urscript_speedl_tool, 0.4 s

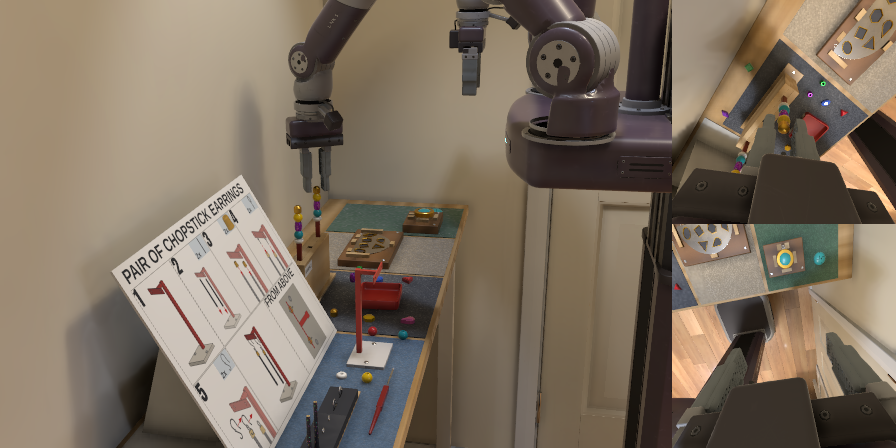R 277 262 1692, 1 100 0, 23 0 97, 94. L -46 391 1417, 0 100 0, 97 0 24, 22. Base. Camera 1389, -1 31 95, 100 2 0

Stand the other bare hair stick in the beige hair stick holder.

speedl(in_tool([0.000, 0.000, 0.000, 0.00, 0.00, 0.00]), a=5) # right
rq_move(0) # right
speedl(in_tool([0.000, 0.000, -0.001, 0.00, 0.00, -0.32]), a=5) # left
rq_move(196) # left
set_base([0.000, 0.000, 0.000])
